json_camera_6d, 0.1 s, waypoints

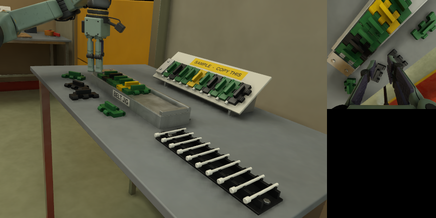R -215 -141 842, -10 94 34, -14 32 -94, 30. Base. Camera 269, 11 -94 -34
{"arm": {"position": [-0.215, -0.141, 0.842], "rotation": [0.985, 0.140, -0.103, -0.144, 0.321, -0.936], "gripper": 0.030}, "base": [0.000, 0.000, 0.000]}

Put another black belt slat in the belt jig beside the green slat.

{"arm": {"position": [-0.276, -0.144, 0.869], "rotation": [0.913, 0.229, -0.338, -0.393, 0.267, -0.880], "gripper": 0.030}, "base": [0.000, 0.000, 0.000]}
